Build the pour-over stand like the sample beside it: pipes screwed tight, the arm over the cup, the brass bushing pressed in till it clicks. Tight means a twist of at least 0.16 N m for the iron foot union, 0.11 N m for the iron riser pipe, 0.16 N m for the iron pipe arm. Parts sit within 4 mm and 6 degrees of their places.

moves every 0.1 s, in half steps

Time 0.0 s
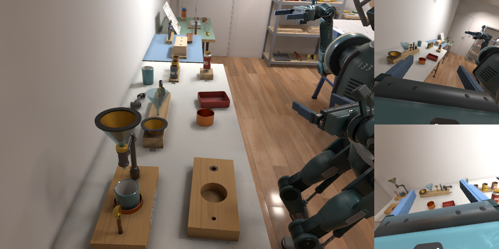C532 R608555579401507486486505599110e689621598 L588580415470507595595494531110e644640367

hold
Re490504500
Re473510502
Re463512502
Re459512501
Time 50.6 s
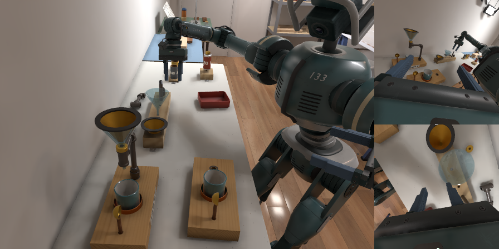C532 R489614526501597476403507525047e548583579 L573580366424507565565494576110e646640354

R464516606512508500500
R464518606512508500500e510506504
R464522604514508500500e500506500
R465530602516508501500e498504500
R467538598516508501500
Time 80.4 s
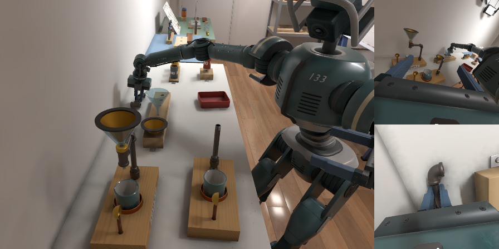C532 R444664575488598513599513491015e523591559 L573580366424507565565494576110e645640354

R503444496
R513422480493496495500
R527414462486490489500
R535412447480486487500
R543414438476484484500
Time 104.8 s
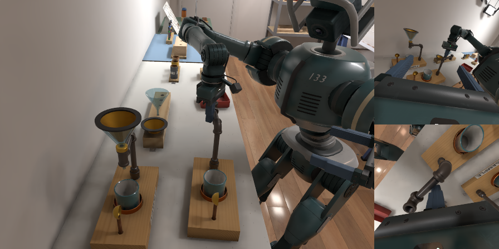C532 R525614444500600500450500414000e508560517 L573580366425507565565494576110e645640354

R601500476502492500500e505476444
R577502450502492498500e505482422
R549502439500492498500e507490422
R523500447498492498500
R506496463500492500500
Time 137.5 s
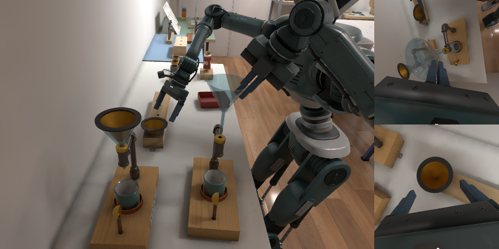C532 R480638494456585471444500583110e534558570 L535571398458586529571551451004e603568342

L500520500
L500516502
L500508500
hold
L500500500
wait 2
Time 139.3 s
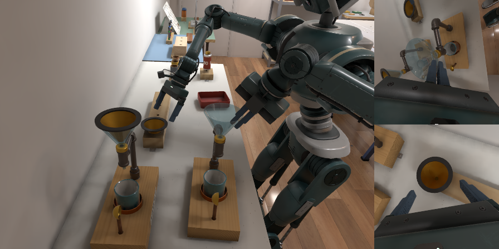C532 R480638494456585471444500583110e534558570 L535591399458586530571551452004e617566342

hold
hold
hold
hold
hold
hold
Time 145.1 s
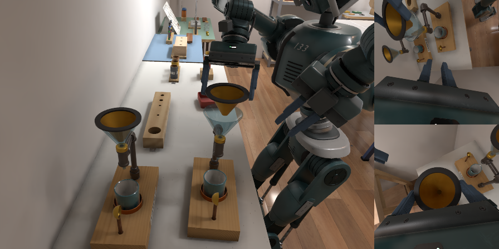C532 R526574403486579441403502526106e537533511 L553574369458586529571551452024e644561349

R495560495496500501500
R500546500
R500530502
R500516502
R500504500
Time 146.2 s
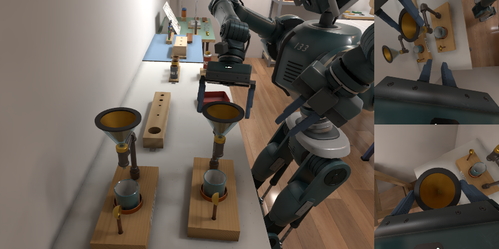C532 R525585403485578439403502526110e535537511 L553574369458586529571551452024e644561349

hold
hold
hold
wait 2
R508484528
R511470555e501468553
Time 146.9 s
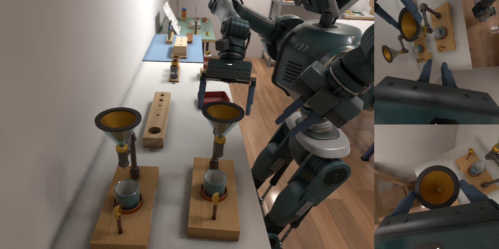C532 R526583406485578439403501526110e535536513 L553574369458586529571551452024e644561349

R501470569
R482480570
R458492572
R438504579
R429510583
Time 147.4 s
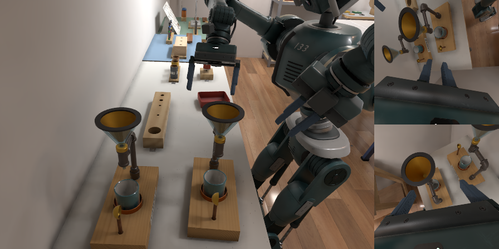C532 R517580427485578439403502526110e532534533 L553574369458586529571551452024e644561349

R428508579
R440506565
R458506548
R478502525
R492500509
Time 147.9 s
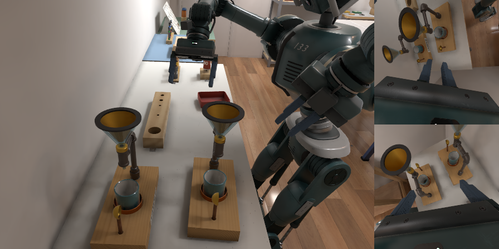C532 R505581440485578439403502526110e531541546 L553574369458586529571551452024e644561349

hold
hold
hold
hold
hold
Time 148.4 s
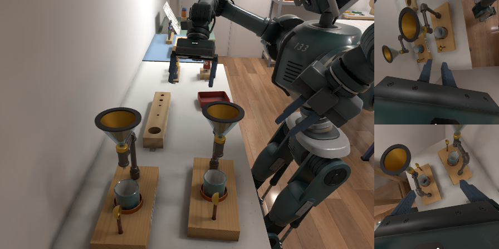C532 R505581440485578439403502526110e531541546 L553574369458586529571551452024e644561349

hold
hold
hold
hold
hold
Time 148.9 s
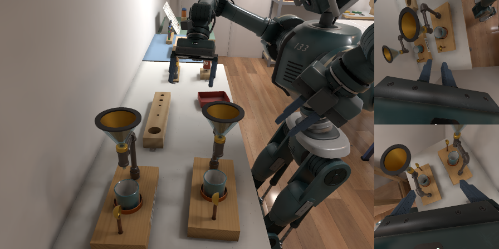C532 R505581440485578439403502526110e531541546 L553574369458586529571551452024e644561349

done
